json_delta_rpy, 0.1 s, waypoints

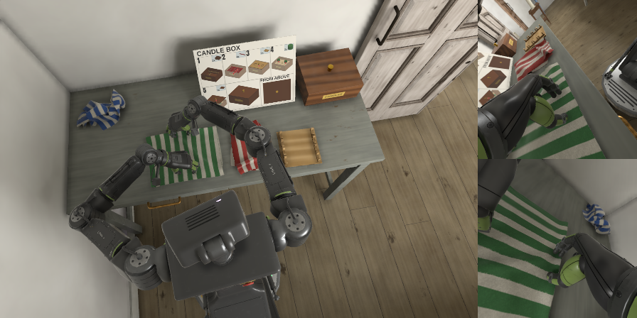R 592 74 842, -1 -1 -100, 18 98 -1, 44, tips 15 17 124, 24 76 125, 6 76 125, -10 40 66, -21 39 60. L 412 85 845, -1 -1 -100, 8 100 -1, 44, tips 15 -17 125, 24 -76 125, 6 -77 125, -10 -40 66, -21 -40 59. Base. Camera -54 -41 2052, 36 -8 -93, -25 -97 -2

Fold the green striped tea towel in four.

{"right": {"position": {"x": 0.5, "y": -1.0, "z": -7.7}, "rotation": {"roll": -0.1, "pitch": -0.3, "yaw": -0.2}, "thumb": {"thumb_x": 0.1, "thumb_y": -0.2, "thumb_z": 0.0}, "index": {"index_x": 0.0, "index_y": -0.8, "index_z": 0.0}, "middle": {"middle_x": 0.0, "middle_y": -0.8, "middle_z": 0.0}, "ring": {"ring_x": 0.0, "ring_y": -0.1, "ring_z": -0.1}, "little": {"little_x": 0.3, "little_y": 0.1, "little_z": -0.9}}, "left": {"position": {"x": -0.3, "y": 0.2, "z": -8.9}, "rotation": {"roll": 0.0, "pitch": -0.3, "yaw": 0.1}, "thumb": {"thumb_x": 0.1, "thumb_y": 0.2, "thumb_z": 0.0}, "index": {"index_x": -0.1, "index_y": 0.8, "index_z": 0.0}, "middle": {"middle_x": 0.0, "middle_y": 0.4, "middle_z": -0.1}, "little": {"little_x": -0.7, "little_y": 0.0, "little_z": -0.6}}, "base": {"forward": 0.3, "left": -0.1, "turn_left": 0.0}}
